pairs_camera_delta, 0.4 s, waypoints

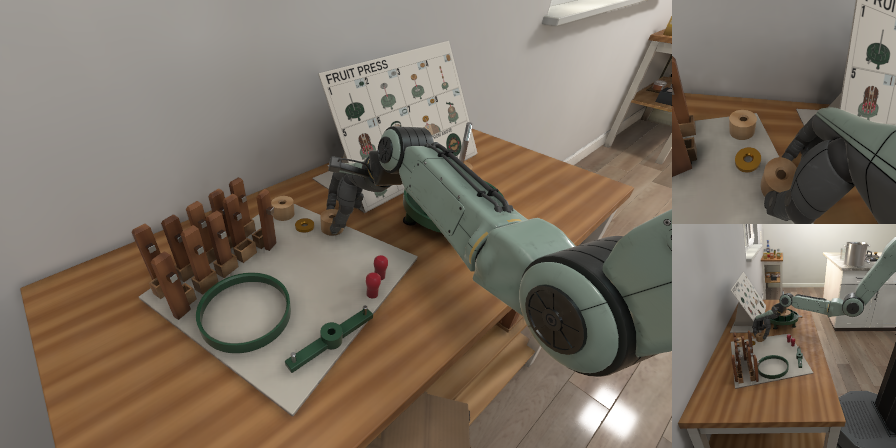R -6 -15 802, -33 77 54, -16 -61 78, 25, tips 20 25 148, 19 86 150, 8 52 85, -13 48 76. Base. Camera 518, -1 -79 -61

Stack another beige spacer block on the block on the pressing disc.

position x=+9 y=-21 z=-15 grip=-15 thumb thumb_x=+1 thumb_y=+19 thumb_z=-4 index index_x=+3 index_y=-19 index_z=-4 middle middle_x=+0 middle_y=+0 middle_z=-7 ring ring_x=+0 ring_y=+0 ring_z=-4 | base forward=+0 left=+0 turn_left=+0.0
